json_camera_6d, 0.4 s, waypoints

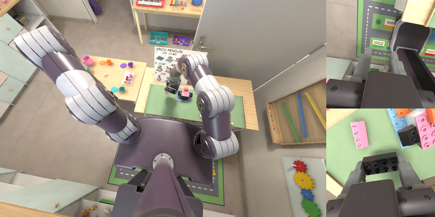R 75 -150 899, -1 36 93, 90 41 -15, 63. L -335 -25 749, 0 37 93, 99 16 -6, 36. Base. Camera 898, 0 -36 -93
{"right": {"position": [0.075, -0.150, 0.899], "rotation": [0.439, -0.835, 0.332, 0.898, 0.414, -0.147], "gripper": 0.063}, "left": {"position": [-0.335, -0.025, 0.749], "rotation": [0.168, -0.918, 0.360, 0.986, 0.156, -0.064], "gripper": 0.036}, "base": [0.000, 0.000, 0.000]}

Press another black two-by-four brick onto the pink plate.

{"right": {"position": [0.175, -0.151, 0.874], "rotation": [0.193, -0.912, 0.362, 0.981, 0.182, -0.067], "gripper": 0.053}, "left": {"position": [-0.335, -0.025, 0.749], "rotation": [0.175, -0.919, 0.354, 0.984, 0.165, -0.058], "gripper": 0.036}, "base": [0.000, 0.000, 0.000]}
